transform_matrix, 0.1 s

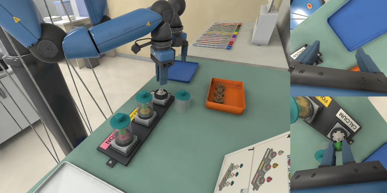R 413 109 110, 0 0 -100, -67 75 1, 20. L 411 299 111, 0 0 -100, 77 64 0, 94. Base. Camera 574 -387 403, -35 74 -58, 92 39 -7
right matrix: -0.746 -0.666 -0.004 0.413 -0.666 0.746 0.004 0.109 0.000 0.006 -1.000 0.110; gripper: 0.020
left matrix: -0.642 0.767 -0.002 0.411 0.767 0.642 0.000 0.299 0.002 -0.002 -1.000 0.111; gripper: 0.094
base: 0.000 0.000 0.000

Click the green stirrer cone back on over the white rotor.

right matrix: -0.746 -0.666 -0.004 0.411 -0.666 0.746 0.005 0.108 0.000 0.007 -1.000 0.095; gripper: 0.000
left matrix: -0.642 0.767 -0.002 0.411 0.767 0.642 0.000 0.299 0.002 -0.001 -1.000 0.111
